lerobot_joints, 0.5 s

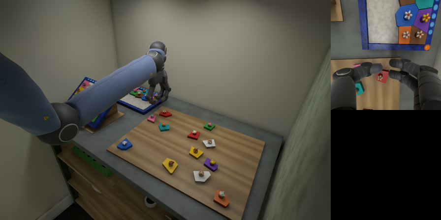R joints 25 3 23 81 -26 -105 28, 817 -446 62, 1 0 -100, 90 -43 1, 14, tips 0 -19 159, 15 17 160, -15 18 160. Torso joints 925. Base. Camera -20 -671 563, 82 18 -54, 23 -97 2
{"j1.pos": 24.6, "j2.pos": 3.1, "j3.pos": 23.2, "j4.pos": 80.6, "j5.pos": -25.6, "j6.pos": -105.3, "j7.pos": 27.6, "grip.pos": 9, "thumb_x.pos": 0.0, "thumb_y.pos": -19.3, "thumb_z.pos": 158.9, "index_x.pos": 15.2, "index_y.pos": 16.7, "index_z.pos": 159.8, "middle_x.pos": -15.2, "middle_y.pos": 17.5, "middle_z.pos": 160.4, "t1.pos": 924.7, "forward.pos": 0.0, "left.pos": 0.0, "turn_left.pos": 0.0}

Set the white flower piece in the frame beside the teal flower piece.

{"j1.pos": 20.7, "j2.pos": 4.5, "j3.pos": 35.0, "j4.pos": 86.7, "j5.pos": -28.7, "j6.pos": -107.7, "j7.pos": 15.8, "grip.pos": 9, "thumb_x.pos": 0.0, "thumb_y.pos": -20.1, "thumb_z.pos": 158.9, "index_x.pos": 15.2, "index_y.pos": 16.8, "index_z.pos": 159.7, "middle_x.pos": -15.2, "middle_y.pos": 17.9, "middle_z.pos": 160.3, "t1.pos": 924.7, "forward.pos": -0.1, "left.pos": 0.0, "turn_left.pos": 0.0}
